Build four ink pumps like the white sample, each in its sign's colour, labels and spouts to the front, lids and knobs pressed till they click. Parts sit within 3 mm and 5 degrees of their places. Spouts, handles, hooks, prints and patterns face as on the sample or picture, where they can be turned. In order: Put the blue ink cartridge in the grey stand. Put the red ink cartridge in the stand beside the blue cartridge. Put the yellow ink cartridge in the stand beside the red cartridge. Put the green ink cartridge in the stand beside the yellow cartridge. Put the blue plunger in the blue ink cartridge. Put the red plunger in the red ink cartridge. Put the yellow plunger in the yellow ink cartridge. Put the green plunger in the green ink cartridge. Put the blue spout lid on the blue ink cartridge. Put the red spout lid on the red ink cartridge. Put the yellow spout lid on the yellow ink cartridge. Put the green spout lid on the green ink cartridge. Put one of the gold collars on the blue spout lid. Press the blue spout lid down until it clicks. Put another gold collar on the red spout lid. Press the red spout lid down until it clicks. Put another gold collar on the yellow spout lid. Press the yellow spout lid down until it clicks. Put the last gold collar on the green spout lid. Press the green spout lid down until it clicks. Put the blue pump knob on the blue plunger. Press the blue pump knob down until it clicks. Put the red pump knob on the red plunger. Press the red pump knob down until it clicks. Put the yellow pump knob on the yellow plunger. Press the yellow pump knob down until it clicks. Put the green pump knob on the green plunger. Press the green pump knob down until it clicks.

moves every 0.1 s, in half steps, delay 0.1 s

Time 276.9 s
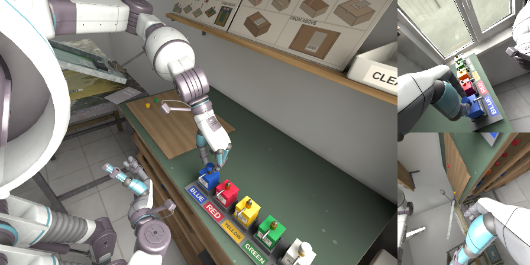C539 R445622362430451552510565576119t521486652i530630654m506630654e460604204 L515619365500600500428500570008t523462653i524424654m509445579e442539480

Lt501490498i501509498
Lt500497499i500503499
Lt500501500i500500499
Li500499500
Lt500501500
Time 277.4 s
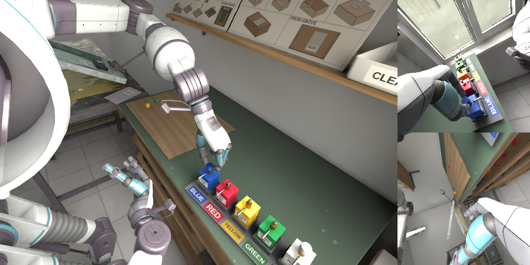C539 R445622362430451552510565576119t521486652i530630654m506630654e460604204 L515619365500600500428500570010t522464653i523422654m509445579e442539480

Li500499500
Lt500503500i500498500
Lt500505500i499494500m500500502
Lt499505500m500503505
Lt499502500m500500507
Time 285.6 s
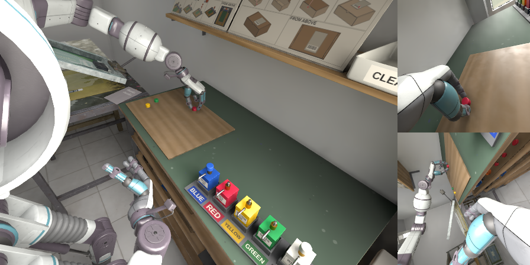C539 R445622362430451552510565576119t521486652i530630654m506630654e460604204 L501644488500600500403500524009t522465653i524424655m509446592e378535496

L500498500t501486496i502513496m500500496
L500490500m500500496e497488501
L501476498500502500500m500500496
L504464484t502487497m500500496
L507458462500504500500
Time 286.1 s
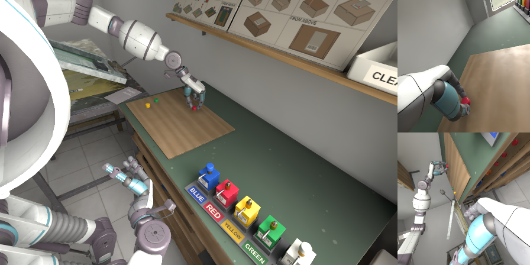C539 R445622362430451552510565576119t521486652i530630654m506630655e460604204 L501641488500600500403500525007t521463653i524425655m509446585e377533496

L513456427500506500500m500500496
L520454402500510500500e516476503
L525458380498512499500m500499497e532478502
L528460373498512499500
L526466368499514502500
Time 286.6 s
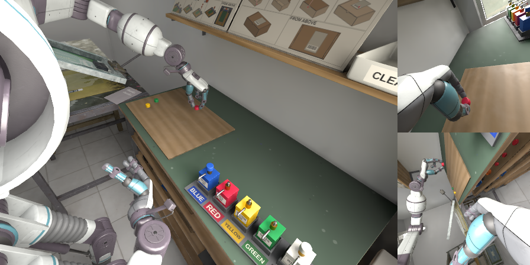C539 R445622362430451552510564576119t521486652i530630654m506630654e459604204 L505630466501600500405501532008t521463653i524425655m509446580e381528497

L526466366500514500500m500499498e555494499
L526466366498516499500e562494498
L526466366498516499500e569496497
L526470368498516499500e575500493
L526468366498518499500e580500490
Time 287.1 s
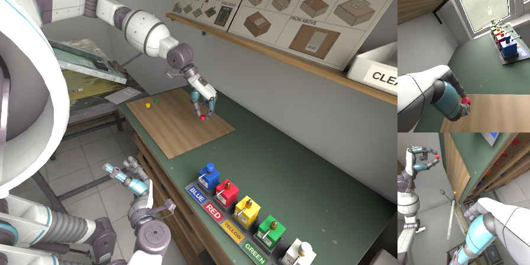C539 R445622362430451552510565576119t521486652i530630654m506630655e459604204 L511622436500600500409500542008t521463653i524425655m509444578e394527496

L526466366498518499500e586498486
L526470366498518499500e595502481
L528466368498516499500e597500476
L526468368498516499500e602500469
L526468368498516499500e605500462
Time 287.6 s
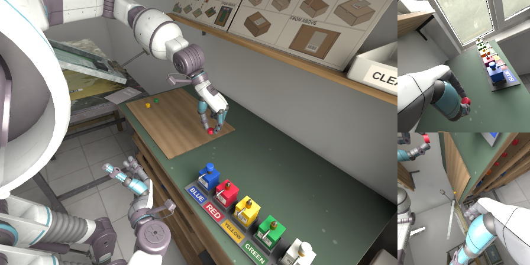C539 R445622362430451552510565576119t521486652i530630654m506630654e459604204 L518614403501600499417501555008t521463653i524425655m509444578e416527492

L526472366500516500500e609500457
L526474366501514498500e611504449
L526480368499512497500e609508442
L524488376498512499500
L521500389498510499500
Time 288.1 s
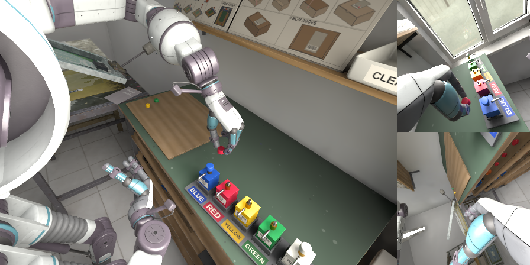C539 R445622362430451552510564576119t521486652i530630654m506630655e459604204 L525607369501600499424502565008t521463653i524425655m509444578e444527481

L516518416498508499500
L510532441t503486496
L506534470499502497500e523524477
L502526490501502498500e508514491
L500514500
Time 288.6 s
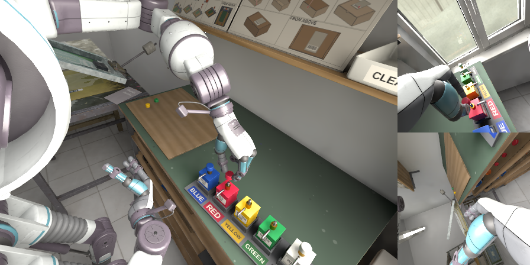C539 R445622362430451552510565576119t521486652i530630654m506630654e460604204 L528612349501600498428502569008t522463653i524425655m509444578e459534469

hold
hold
hold
hold
L500502500
L498506499501500498500
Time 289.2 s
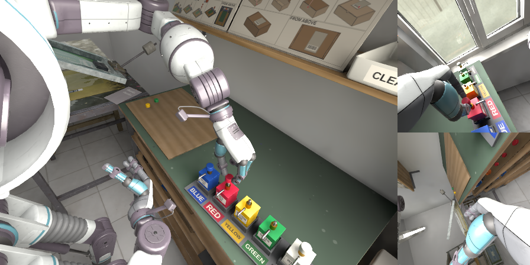C539 R445622362430451552510565576119t521486652i530630654m506630655e459604204 L528614349501600499428502570008t522463653i524425655m509444578e459535469

L498510499503500497500
L498512499
L500512500
L500514500
L500512500
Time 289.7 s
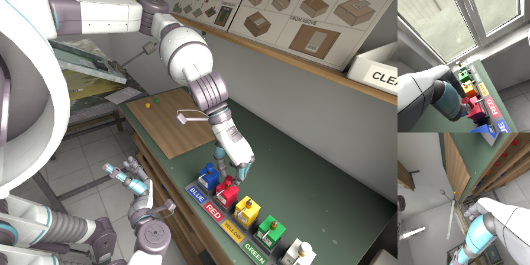C539 R445622362430451552510565576119t521486652i530630654m506630654e459604204 L528616349503600500428502570008t522463653i524425655m509444578e459536469

L500512500
L500510500
hold
L500502500
hold
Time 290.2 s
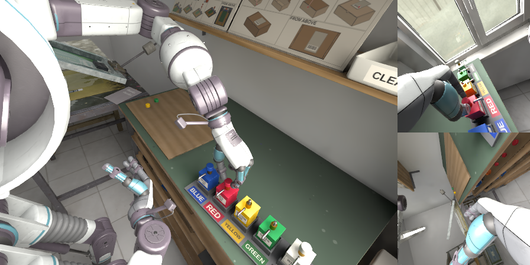C539 R445622362430451552510565576119t521486652i530630654m506630654e459604204 L528618349503600500428502570008t522463653i524425655m509444578e459538468

hold
Lt501493498i501507498
Lt500499500i500501500
Lt500501500i500499500
hold
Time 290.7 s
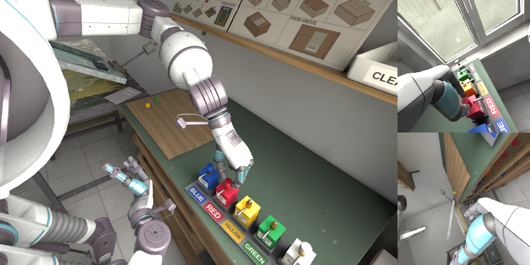C539 R445622362430451552510565576119t521486652i530630654m506630655e459604204 L528618349503600500428502570011t522464653i524423655m509444578e459538468

Lt500501500i500499500
Lt500501500
Lt500505500i499496500
Lt500506500i499492499m500501506
Lt500504500m500501505
Lt500501500i500496500m500501511
L500496500t500499500m500501509
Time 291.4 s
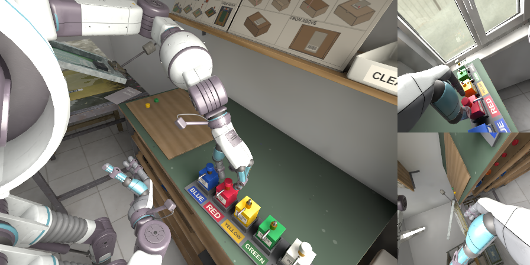C539 R445622362430451552510565576119t521486652i530630654m506630654e459604204 L528619349503600500428502570019t522470653i523415654m509445583e459538468

L500486500m500500507
L496478505499500497500
L491474511495500496500m500499502
L483480521493500495500
L476490531491500496500e455498535
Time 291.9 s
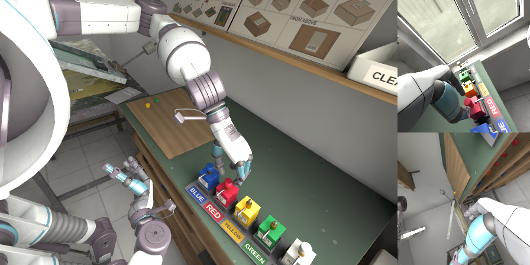C539 R445622362430451552510565576119t521486652i530630654m506630655e459604204 L527614351505600498429505570019t522469653i523415655m509445592e455537472

L476502531493500497500
L484510522494500498500
L492510508
hold
hold
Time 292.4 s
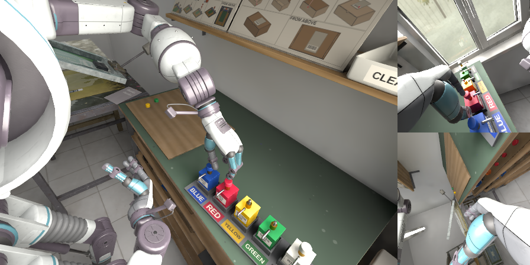C539 R445622362430451552511565576119t521486652i530630654m506630654e460604204 L523615356507600494429509569019t522469653i523415655m509445593e449539476

L500500500
hold
hold
L500502500
L500504500
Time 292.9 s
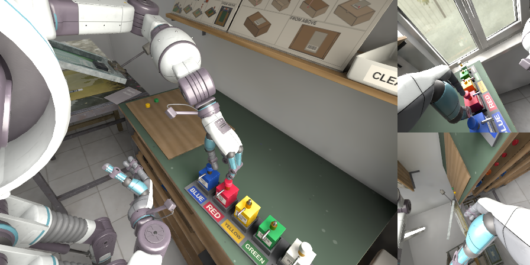C539 R445622362430451552510565576119t521486652i530630654m506630654e460604204 L523615356507600494429509569019t522469653i523415655m509445593e449539476

L500508500
L499510502
L497518501
L497528503i499500500
L495536502
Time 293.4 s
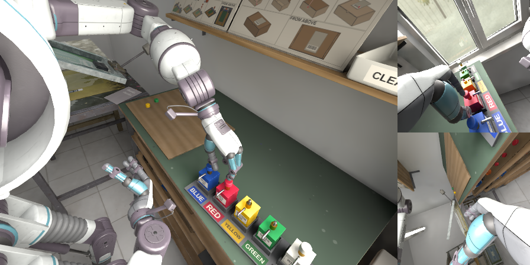C539 R445622362430451552511565576119t521486652i530630654m506630655e460604204 L523616356508599493429510569019t522469653i523415654m509445593e448540477

L494544504
L496546505
Li500502501
L497544503
Li500503501
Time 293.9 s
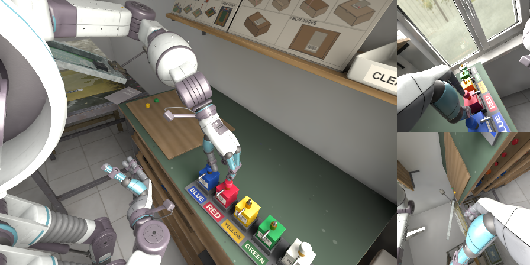C539 R444622362430451552511565576119t521486652i530630654m506630654e459604204 L523617356511599490429515569020t522469653i522413654m509445593e445543478

hold
L499538502i500504501
L502524501
L502510501
L502498501i500504500e524466490
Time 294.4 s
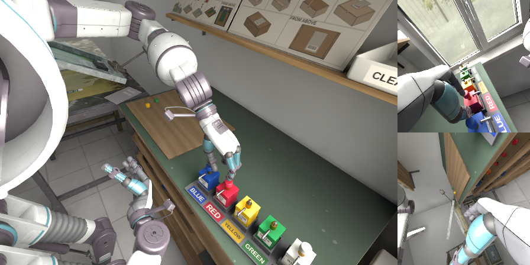C539 R445622362430451552510565576119t521486652i530630654m506630655e459604204 L523617356510599491429513569019t522469653i522415656m509445593e446543478

L499486502
L498476504
L491474511i500500499
L480476533501498503500i500498499
L464484561501494503500
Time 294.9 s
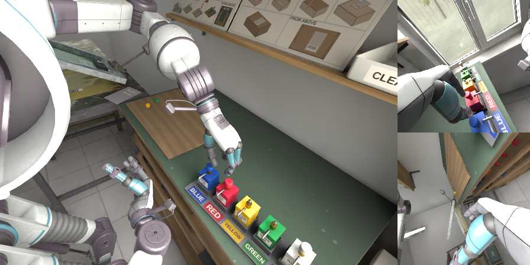C539 R445622362430451552510564576119t521486652i530630654m506630654e460604204 L522612358507600494429510569018t522469653i523418655m509445593e447537478

L446494588499492502500e404478553
L434504605499492502500e382478559
L429510616499490502500e366478554
L427516617501488503500e360482547
L427518617501488503500
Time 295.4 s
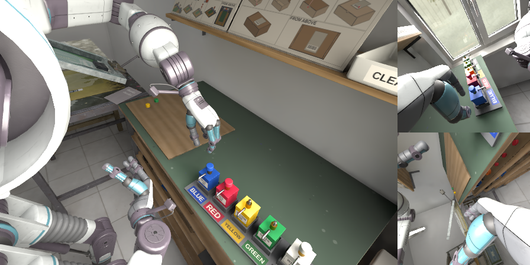C539 R445622362430451552511565576119t521486652i530630654m506630654e460604204 L507612381507600494424509564018t522469653i523416654m509445593e423532490

L427522617502488505500
L427520617502486505500
L429522617502486505500e358478512
L426522619500486504500e358478501
L429520617501486503500e362480494
